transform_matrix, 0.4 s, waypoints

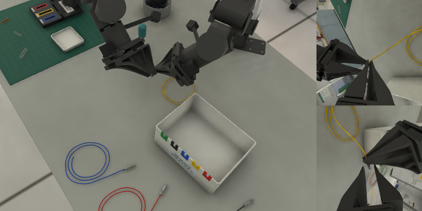R 375 76 921, 43 62 -65, 17 65 74, 22. L 354 93 917, 30 -72 -63, 12 68 -72, 5. Camera 839 180 1498, -54 -8 -84, -26 96 7
right matrix: -0.885 0.171 0.432 0.375 0.431 0.651 0.625 0.076 -0.175 0.739 -0.650 0.921; gripper: 0.022
left matrix: -0.948 0.118 0.296 0.354 -0.140 0.682 -0.718 0.093 -0.286 -0.722 -0.630 0.917; gripper: 0.005

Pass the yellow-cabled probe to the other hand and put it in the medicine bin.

right matrix: -0.884 0.169 0.435 0.371 0.433 0.647 0.628 0.070 -0.175 0.744 -0.645 0.928
left gripper: 0.000
